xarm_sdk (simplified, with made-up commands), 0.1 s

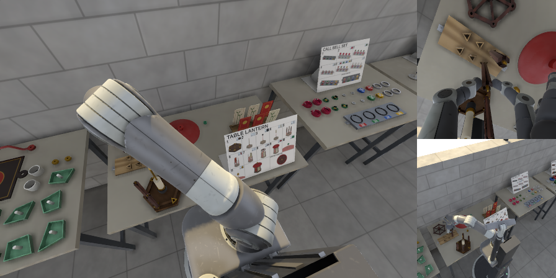R 583 315 944, 4 -6 -100, 49 -87 7, 19, tips 0 -22 176, 30 124 157, 0 21 178, -30 124 157. Base. Camera 9 133 1680, 55 -19 -81, -33 -95 0
arm.set_servo_cartesian([583.3, 314.7, 944.4, 176.2, -0.2, 29.4])
arm.set_gripper_position(108)
arm.move_thumb(0.0, -21.6, 175.8)
arm.move_index(30.3, 124.4, 157.2)
arm.move_middle(0.0, 21.0, 178.5)
arm.move_ring(-30.3, 124.4, 157.2)
base.move(0.0, 0.0, 0.0)

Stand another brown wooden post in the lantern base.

arm.set_servo_cartesian([583.3, 314.8, 944.3, 176.2, -0.3, 29.5])
arm.set_gripper_position(15)
arm.move_thumb(0.0, -12.6, 171.8)
arm.move_index(30.3, 117.4, 163.2)
arm.move_middle(0.0, 4.0, 171.5)
arm.move_ring(-30.3, 119.4, 161.2)
